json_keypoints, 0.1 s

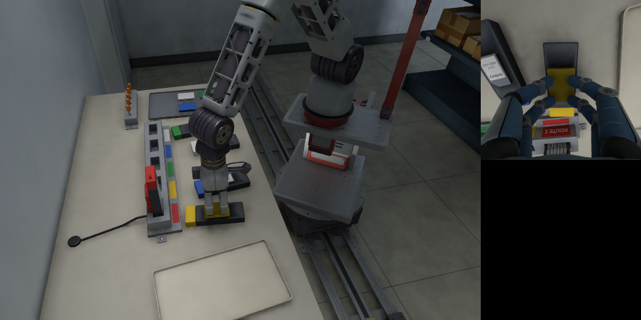R 812 -166 53, 0 0 -100, 85 52 0, 20, tips 18 -18 146, 18 18 146, -18 18 146, -18 -17 146. Base. Camera 1335 142 744, -68 -31 -66, -42 91 0
{"arm": {"points": [812.1, -165.5, 173.1, 795.1, -176.3, 53.1, 829.3, -155.3, 53.1], "thumb": [18.4, -18.2, 146.2], "index": [18.4, 18.0, 145.9], "middle": [-18.4, 17.6, 146.1], "ring": [-18.4, -16.7, 146.1]}, "base": [0.0, 0.0, 0.000]}

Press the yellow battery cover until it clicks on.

{"arm": {"points": [812.1, -165.5, 172.6, 800.9, -172.7, 52.6, 823.5, -158.8, 52.6], "thumb": [18.4, -13.4, 144.8], "index": [18.4, 12.8, 144.9], "middle": [-18.4, 11.1, 144.2], "ring": [-18.4, -11.5, 144.5]}, "base": [0.2, 0.1, 0.000]}
